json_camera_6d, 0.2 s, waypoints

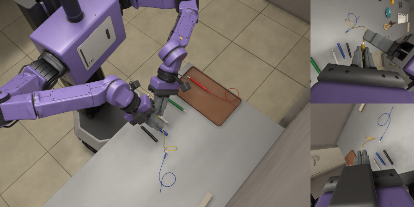R 11 73 1001, 64 54 55, -76 51 39, 5. L 8 29 1026, -23 90 38, -82 3 -57, 11. Camera 1120, -6 -45 -89
{"right": {"position": [0.011, 0.073, 1.001], "rotation": [0.070, 0.666, -0.742, -0.764, 0.514, 0.389], "gripper": 0.005}, "left": {"position": [0.008, 0.029, 1.026], "rotation": [0.516, 0.443, -0.733, -0.825, 0.026, -0.565], "gripper": 0.011}}

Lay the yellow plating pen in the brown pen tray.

{"right": {"position": [0.009, 0.069, 1.004], "rotation": [0.071, 0.671, -0.738, -0.766, 0.511, 0.391], "gripper": 0.000}, "left": {"position": [0.008, 0.028, 1.026], "rotation": [0.517, 0.443, -0.733, -0.824, 0.026, -0.565], "gripper": 0.000}}
